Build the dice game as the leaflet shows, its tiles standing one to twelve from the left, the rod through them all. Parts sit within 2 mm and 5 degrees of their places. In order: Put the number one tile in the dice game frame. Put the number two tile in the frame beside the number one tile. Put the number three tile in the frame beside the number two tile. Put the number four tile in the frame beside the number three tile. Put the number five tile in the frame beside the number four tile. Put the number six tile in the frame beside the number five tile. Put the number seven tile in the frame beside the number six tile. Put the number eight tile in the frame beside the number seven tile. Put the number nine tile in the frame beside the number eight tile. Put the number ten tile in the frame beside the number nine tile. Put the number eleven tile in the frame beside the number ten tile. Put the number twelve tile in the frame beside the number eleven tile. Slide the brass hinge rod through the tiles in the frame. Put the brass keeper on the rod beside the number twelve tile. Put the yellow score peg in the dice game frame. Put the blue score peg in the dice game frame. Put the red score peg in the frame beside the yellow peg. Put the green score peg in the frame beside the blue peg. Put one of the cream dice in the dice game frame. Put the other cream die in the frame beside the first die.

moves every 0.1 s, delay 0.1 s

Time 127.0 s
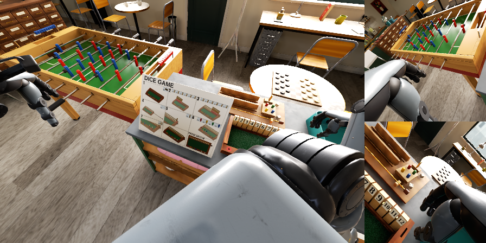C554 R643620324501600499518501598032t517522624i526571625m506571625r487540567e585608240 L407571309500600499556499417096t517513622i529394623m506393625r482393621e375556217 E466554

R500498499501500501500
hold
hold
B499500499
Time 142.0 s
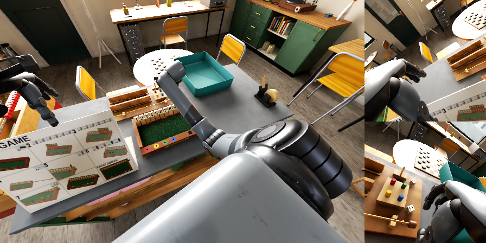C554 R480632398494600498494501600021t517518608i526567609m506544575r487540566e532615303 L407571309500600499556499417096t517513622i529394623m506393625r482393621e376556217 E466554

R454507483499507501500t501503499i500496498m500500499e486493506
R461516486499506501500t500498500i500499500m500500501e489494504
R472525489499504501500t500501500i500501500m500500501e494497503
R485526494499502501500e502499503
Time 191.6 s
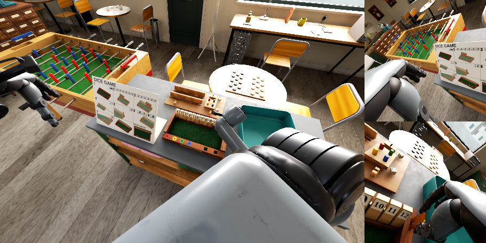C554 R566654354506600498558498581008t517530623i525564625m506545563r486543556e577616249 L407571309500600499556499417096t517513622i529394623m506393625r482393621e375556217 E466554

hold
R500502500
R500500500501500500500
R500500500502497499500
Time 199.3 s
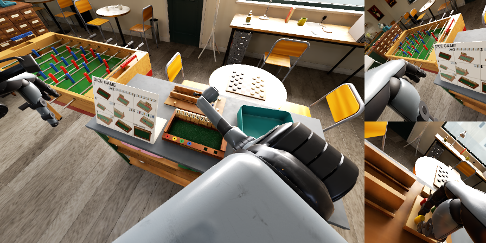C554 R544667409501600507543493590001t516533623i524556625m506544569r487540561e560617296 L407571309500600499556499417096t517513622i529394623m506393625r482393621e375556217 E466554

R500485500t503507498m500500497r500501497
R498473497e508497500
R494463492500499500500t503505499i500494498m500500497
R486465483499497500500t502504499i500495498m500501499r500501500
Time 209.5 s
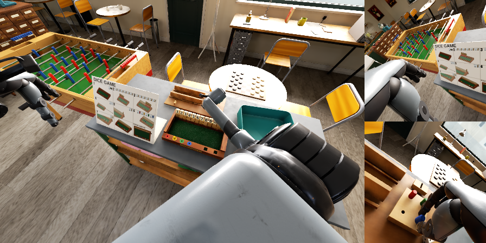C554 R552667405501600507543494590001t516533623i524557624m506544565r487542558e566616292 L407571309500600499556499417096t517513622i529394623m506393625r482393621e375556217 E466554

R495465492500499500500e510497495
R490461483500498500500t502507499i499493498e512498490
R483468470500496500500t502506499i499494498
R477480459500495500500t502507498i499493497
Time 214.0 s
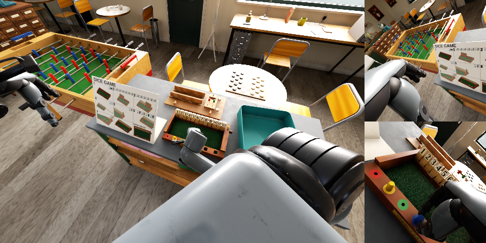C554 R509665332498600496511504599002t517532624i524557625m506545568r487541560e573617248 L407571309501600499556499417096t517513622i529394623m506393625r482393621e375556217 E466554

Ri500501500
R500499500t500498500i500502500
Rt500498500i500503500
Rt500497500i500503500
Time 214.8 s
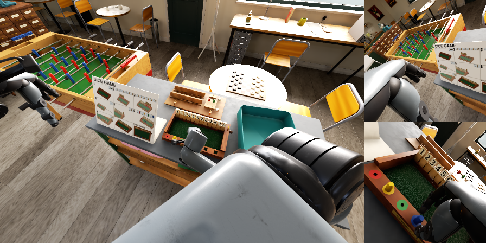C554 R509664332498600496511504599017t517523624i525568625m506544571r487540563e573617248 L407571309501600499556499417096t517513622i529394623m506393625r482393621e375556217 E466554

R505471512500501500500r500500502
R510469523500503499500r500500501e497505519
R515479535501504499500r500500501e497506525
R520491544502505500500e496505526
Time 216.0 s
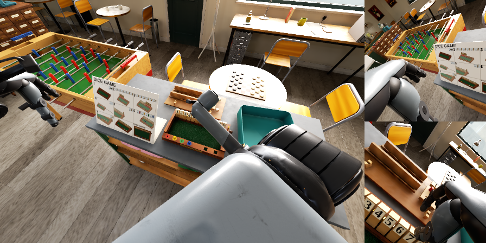C554 R531650382499600502529499596018t517523624i526570625m506544574r487540566e567620281 L407571309500600499556499417096t517513622i529394623m506393625r482393621e375556217 E466554

R522499548503505500500
R522499547503505499500e496489533
R522500547503505499500
R520502546503505499500
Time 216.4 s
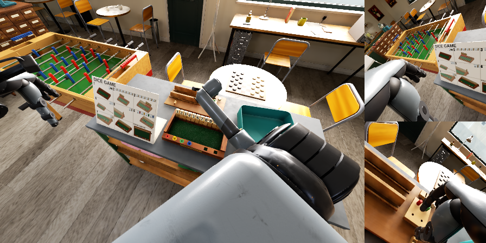C554 R540649403500600504537496593018t517523624i526570625m506544574r487540566e565615296 L407571309500600499556499417096t517513622i529394623m506393625r482393621e375556217 E466554

R517513539502504499500
R513525529502503500500
R507527516
R502522505
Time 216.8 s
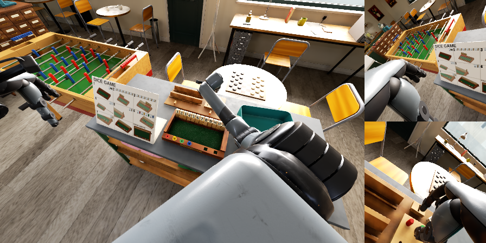C554 R547656418500600506542494590018t517523624i526570625m506544574r487540566e560612305 L407571309500600499556499417096t517513622i529394623m506393625r482393621e375556217 E466554

R500513499501500499500
hold
hold
hold
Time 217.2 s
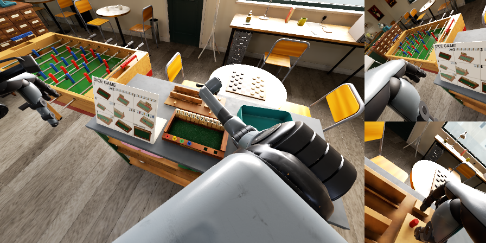C554 R547661419501600507542493590018t517523624i526570625m506544574r487540566e559612305 L407571309500600499556499417096t517513622i529394623m506393625r482393621e375556217 E466554

hold
hold
R500505500t500505500i499495500
R500510500
R500513501t500505500i499494500
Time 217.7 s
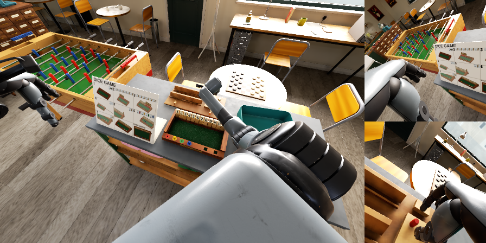C554 R547661419501600507542493590017t517524624i526569625m506544574r487540566e559612305 L407571309500600499556499417096t517513622i529394623m506393625r482393621e375556217 E466554

R500512501t500504500i499494500
R500509500t500504500i499494500
R500506500t500504500i499494500
Rt500504500i500495500
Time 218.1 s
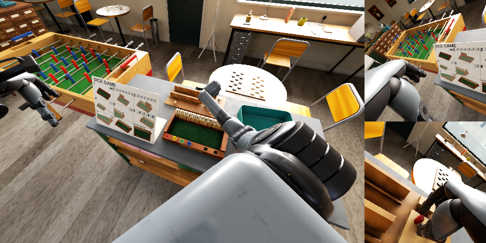C554 R548667419501600507542493590006t517530624i525561625m506544574r487540566e558612305 L407571309501600499556499417096t517513622i529394623m506393625r482393621e375556217 E466554

Rt500504500
Rt500501500i500497499
Rt501504498i500493497m500500499r500500499
Rt501508497i499490496m500500497r500500497
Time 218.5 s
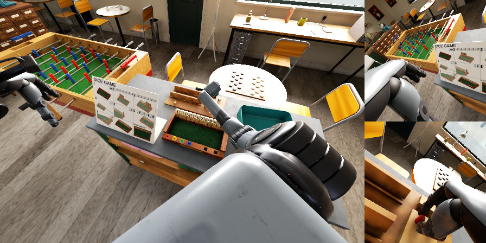C554 R547667419501600507542493590003t516532624i524558625m506544574r487540566e558612306 L407571309501600499556499417096t517513622i529394623m506393625r482393621e375556217 E466554

Rt501509497
Rm500500497r500500497
Rm500500497r500500497
R500498499m500500497r500500497
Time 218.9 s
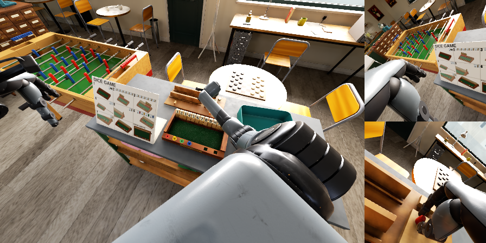C554 R547667419501600507542493590001t516533623i524557625m506544571r487540563e557612306 L407571309501600499556499417096t517513622i529394623m506393625r482393621e375556217 E466554

R500489500t503508498m500500497r500500497
R500478499
R495467494m500500497r500501497
R488463487500499500500e510502492
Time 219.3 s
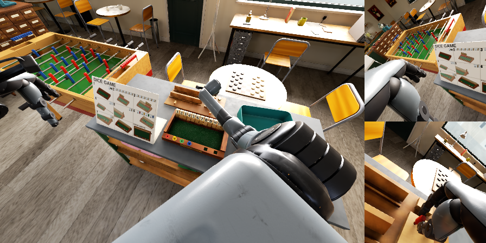C554 R547662419501600507542493590001t516533623i524557625m506544568r487540560e559612305 L407571309501600499556499417096t517513622i529394623m506393625r482393621e375556217 E466554

R477471476500497500500
R469482467499495500500m500501498r500501499
R465488463499495500500
R465490463499495500500
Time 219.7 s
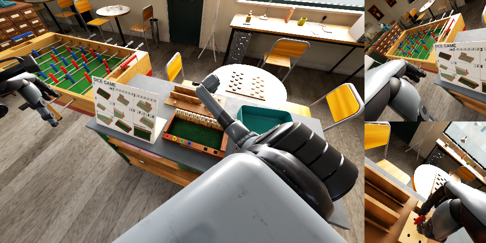C554 R536649407501600507538493592002t516533623i524557625m506545565r487542557e561616296 L407571309501600499556499417096t517513622i529394623m506393625r482393621e375556217 E466554

R464492462499495500500
R464492462500495500500e498508481
R463494462500495500500e498507482
R463496461499495500500e495507483
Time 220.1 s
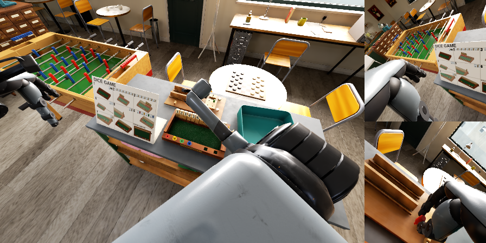C554 R521646391500600508531493595002t516533623i524557625m506545564r487542557e561620287 L407571309501600499556499417096t517513622i529394623m506393625r482393621e375556217 E466554

R463497461499495500500e493507484
R464499462499495500500e493506484
R463501462499495500500e492505484
R463504462500495500500e492505485
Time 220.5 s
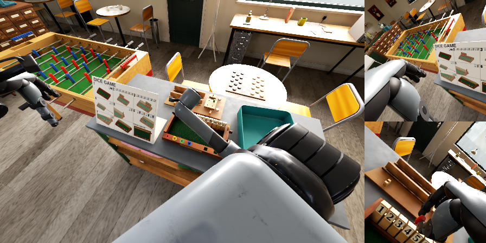C554 R505645374500600507524493597002t516533623i524557625m506545564r487542557e558623280 L407571309501600499556499417096t517513622i529394623m506393625r482393621e375556217 E466554

R464506462500496500500e492505485
R465509462499496500500e491505485
R464509462499495500500e491504486
R465511463499495500500e491503487
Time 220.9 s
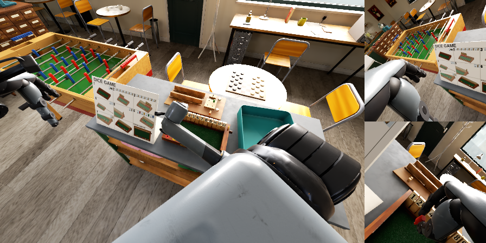C554 R492647359500600507518493598002t516533623i524557625m506545564r487542557e555624275 L407571309500600499556499417096t517513622i529394623m506393625r482393621e375556217 E466554

R470517468500496500500e493502488
R476522474500496501500e499501495
R486523484e503500500
R495519495
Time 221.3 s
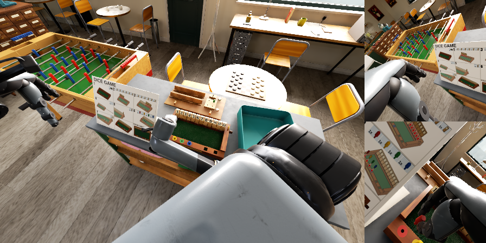C554 R478655344499600507511493599002t516533623i524557625m506545564r487542557e553625271 L407571309501600499556499417096t517513622i529394623m506393625r482393621e376556217 E466554

R500511500
R500504500
hold
hold
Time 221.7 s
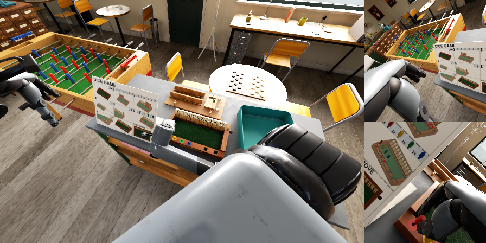C554 R477660343498600507511493599002t516533623i524557625m506545564r487542557e553625271 L407571309500600499556499417096t517513622i529394623m506393625r482393621e375556217 E466554

R501501501498500500500
R501502503496500500500t504509498m500500499r500501499
R500503502
R500503501
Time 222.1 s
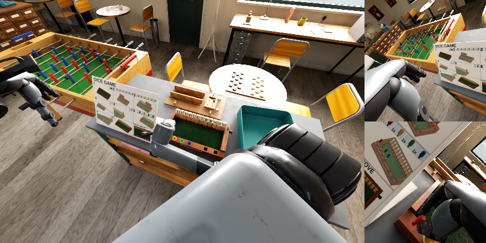C554 R477660344498600504511497599002t517533623i524557625m506545563r486543556e552625271 L407571309500600499556499417096t517513622i529394623m506393625r482393621e375556217 E466554

R500503500
R501504499
R501505499
R500507500
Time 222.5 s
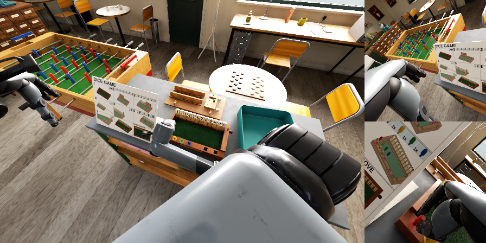C554 R477662344498600503511497599002t517533623i524557625m506545563r486543556e552625271 L407571309501600499556499417096t517513622i529394623m506393625r482393621e375556217 E466554

R500507500
R500506500
R500505500
R500503500
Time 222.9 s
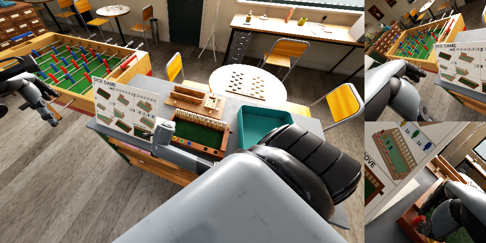C554 R477665344498600503511497599002t517533623i524557625m506545563r486543556e552625271 L407571309501600499556499417096t517513622i529394623m506393625r482393621e375556217 E466554

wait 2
R500500500t501504499i500496499
Rt500499500i500499500
Ri500501500
Rt500498500i500501500
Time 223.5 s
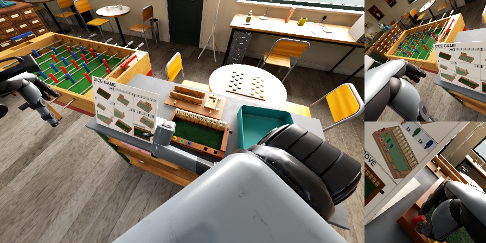C554 R477665344498600503511497599003t517532623i524558625m506545563r486543556e552625271 L407571309501600499556499417096t517513622i529394623m506393625r482393621e375556217 E466554

Rt500498500i500502500
R500499500t500497500i500503500
R500498500t500492500i501510500m500499504r500499504
R500496500i501510500m500498507r500497506
R500488500i501509500m500499508r500498507
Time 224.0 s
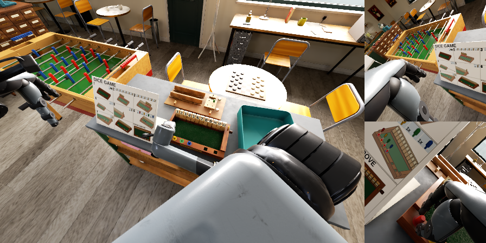C554 R477665344498600503511497599012t517526623i525564625m506544565r487542558e552625271 L407571309501600499556499417096t517513622i529394623m506393625r482393621e375556217 E466554

R501478501i500506500m500500506r500499506
R509471508500501499500i500502500m500500505r500500504
R519469516500502499500m500500503r500500503e505498509
R529479525500504500500i500499500e511497510
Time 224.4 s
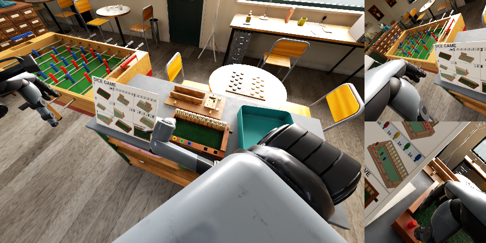C554 R479656345499600504512497599018t517522623i526571625m506544573r487540565e552625272 L407571309501600499556499417096t517513622i529394623m506393625r482393621e376556217 E466554

R537491533500505500500e514496509
R540498536500505500500e515496509
R540499536501504500500
R539499535501505499500
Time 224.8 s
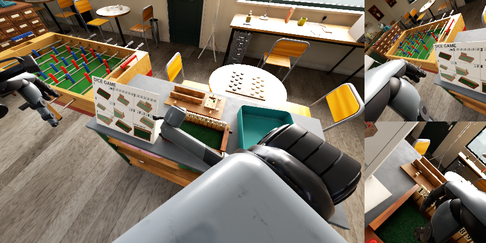C554 R495651360499600504519497598018t517522623i526570625m506544574r487540567e559623277 L407571309501600499556499417096t517513622i529394623m506393625r482393621e375556217 E466554

R539498535501505499500
R539498535501505500500
R540498535501505500500e512493513
R540499536501505500500e512492515
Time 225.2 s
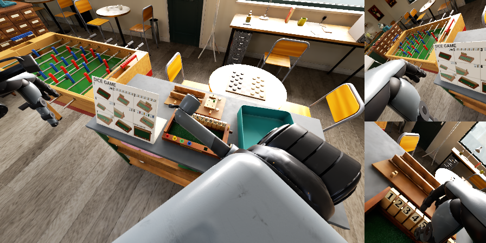C554 R513650376500600504526496597018t517522623i526570625m506544574r487540567e564621282 L407571309501600499556499417096t517513622i529394623m506393625r482393621e376556217 E466554

R540499536501505500500
R539498535501505500500
R539498535501504499500
R539498535501504499500
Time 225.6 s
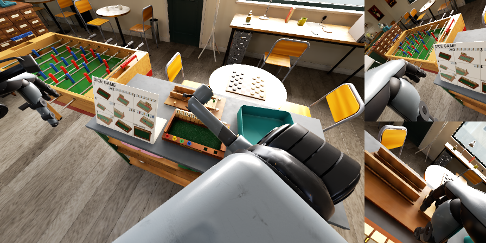C554 R530649392500600505533495594018t517522623i526570625m506544574r487540567e567617289 L407571309501600499556499417096t517513622i529394623m506393625r482393621e375556217 E466554

R539499534501505500500
R539499535501505500500e505489520
R538501534501505500500e505487521
R532512529501504500500
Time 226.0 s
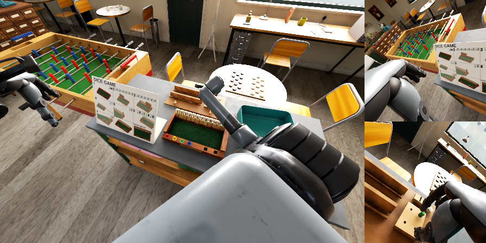C554 R547649408501600506539494592018t517522623i526570625m506544574r487540567e568612298 L407571309501600499556499417096t517513622i529394623m506393625r482393621e375556217 E466554

R524524522501503499500
R512527512
R503522504
R500513500501500500500
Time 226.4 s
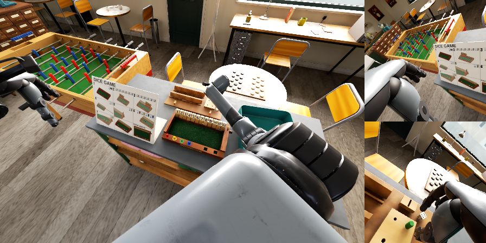C554 R556658416501600506542494590018t517522623i526570625m506544574r487540567e566611302 L407571309500600499556499417096t517513622i529394623m506393625r482393621e375556217 E466554

hold
hold
hold
hold
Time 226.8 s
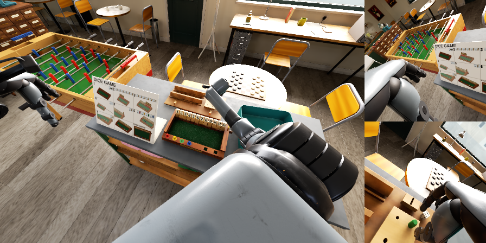C554 R556660416501600507542493590018t517522623i526570625m506544574r487540567e566611302 L407571309500600499556499417096t517513622i529394623m506393625r482393621e375556217 E466554

hold
R499500500
hold
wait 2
R500506500t500504500i499495500
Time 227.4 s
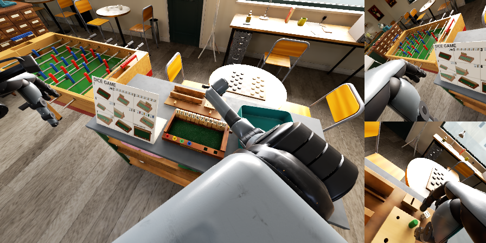C554 R556660416501600507542493590018t517522623i526570625m506544574r487540567e566611302 L407571309501600499556499417096t517513622i529394623m506393625r482393621e375556217 E466554

R500511499
R500513499t500504500i499495500
R500512499t500504500i499495500
R500509499i499495500
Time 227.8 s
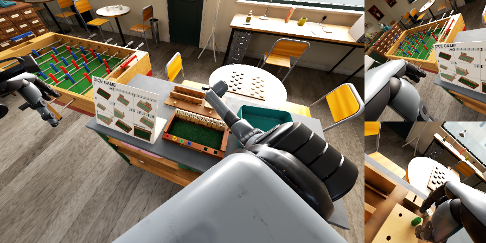C554 R556665416501600506542494590011t517526623i525565625m506544574r487540567e565612302 L407571309501600499556499417096t517513622i529394623m506393625r482393621e375556217 E466554

R500505500t500503500i499494500
Rt500504500i499494500
R500501500t500504500
Rt500504500i500498499
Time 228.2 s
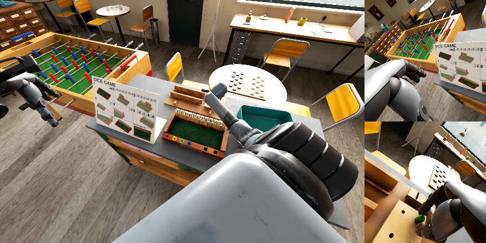C554 R556667416501600507542493590004t517530623i524558625m506544574r487540567e564612302 L407571309501600499556499417096t517513622i529394623m506393625r482393621e375556217 E466554

Rt501500500i500497499
Rt501503499i500493498r500500499
Rt501507498i499489497m500500497r500500497
Rt501508497i499489496
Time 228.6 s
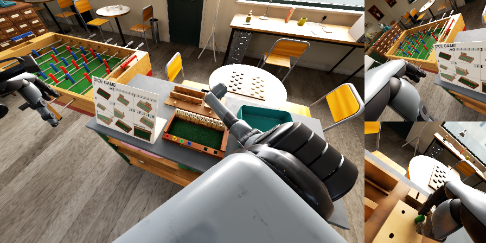C554 R556667416501600507542493590002t517532623i524557625m506544574r487540566e564612302 L407571309500600499556499417096t517513622i529394623m506393625r482393621e375556217 E466554

Rt501508498i499489496m500500497r500500497
R500498499m500500497r500500497
R500488499m500500497r500500497
R499476498m500500497r500500497
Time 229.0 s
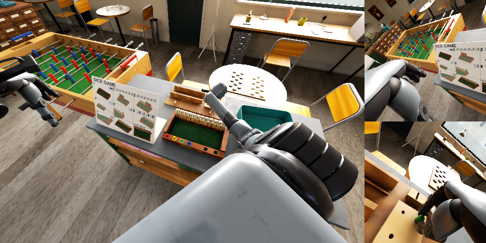C554 R556667416501600507542493590001t516532623i524556625m506544570r487541562e565612302 L407571309500600499556499417096t517513622i529394623m506393625r482393621e375556217 E466554

R494465492500499500500t502508498m500500497r500500497
R488462483500498500500t501504499i500498499m500500497
R479471471500497500500t501504499m500500497r500501498e512506480
R478485469500497500500t500499501i501507502m500500508r500500508
